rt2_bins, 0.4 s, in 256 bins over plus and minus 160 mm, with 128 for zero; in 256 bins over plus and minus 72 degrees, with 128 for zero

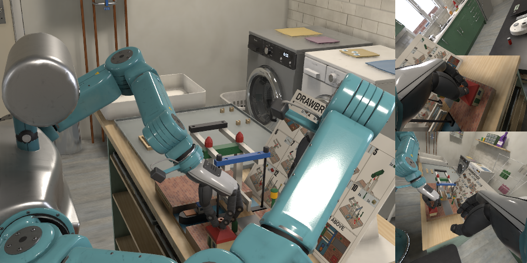R 507 -275 292, -27 27 -93, 71 71 0, 32, tips 15 23 124, 21 70 125, 4 70 125. L 474 -81 104, 6 -2 -100, -86 51 -6, 2, tips 16 -38 124, 21 -53 125, 4 -58 125. Base. Camera 97 -853 673, 36 85 -39, 92 -38 1

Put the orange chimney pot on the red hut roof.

0 128 128 128 128 128 128 170 128 128 128 128 128 128 128 128 128 128 128 128 128 128 128 232 128 134 129 128 124 129 128 122 130 128 128 128
